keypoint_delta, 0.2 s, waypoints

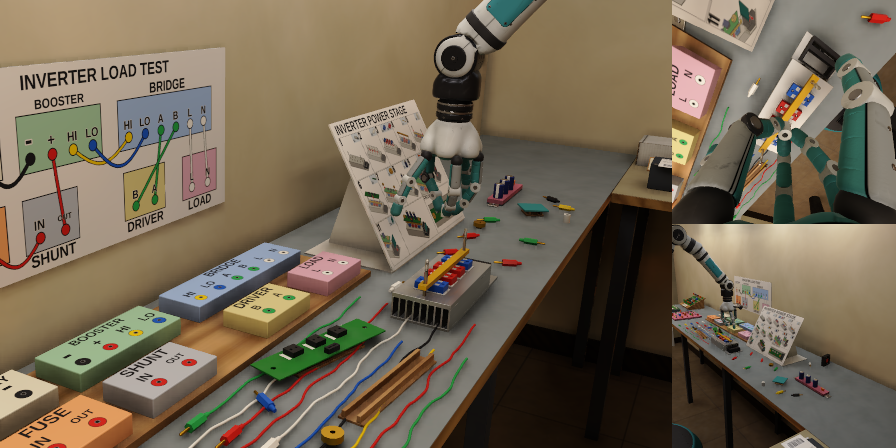R 205 360 1269, 0 100 1, 65 0 -76, 12, tips 0 -13 147, 89 -29 145, 8 12 147, -8 11 146, -90 -29 145. Base. Camera 523, 1 30 95, 100 -5 0

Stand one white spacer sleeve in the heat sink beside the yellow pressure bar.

R466508417503499486496499512t500508496i500500500m496493496r503495497l499500499 B500500500
